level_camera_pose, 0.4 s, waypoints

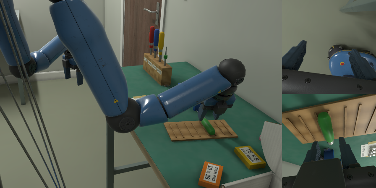R 253 471 837, -5 89 46, -99 3 -16, 44. L -310 571 1319, 3 100 3, 73 0 -68, 94. Base. Camera 1347, 2 43 90, 100 -5 0
R563618459495589546401503484044 L423643580503600503573500432094 B500500500

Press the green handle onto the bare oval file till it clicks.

R563625459492589544402500482044
